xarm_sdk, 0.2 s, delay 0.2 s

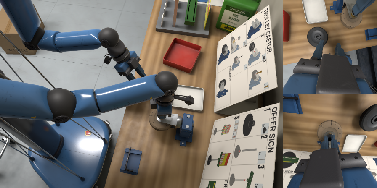R 590 51 125, -1 0 -100, -25 97 0, 11. L 474 181 136, 54 -19 -82, -34 -94 0, 42. Base. Camera 615 -342 962, -13 48 -87, 98 21 -3
right.set_servo_cartesian([590.4, 51.1, 125.2, 179.9, -0.3, -165.2])
right.set_gripper_position(103)
left.set_servo_cartesian([474.4, 180.8, 136.4, -179.9, -35.2, -19.8])
left.set_gripper_position(377)
base.move(0.0, 0.0, 0.0)

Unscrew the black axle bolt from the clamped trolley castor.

right.set_servo_cartesian([591.0, 50.1, 125.7, 179.9, -0.3, -172.2])
right.set_gripper_position(203)
left.set_servo_cartesian([474.3, 180.4, 136.7, -179.9, -35.2, -19.8])
base.move(0.0, -0.1, 0.0)
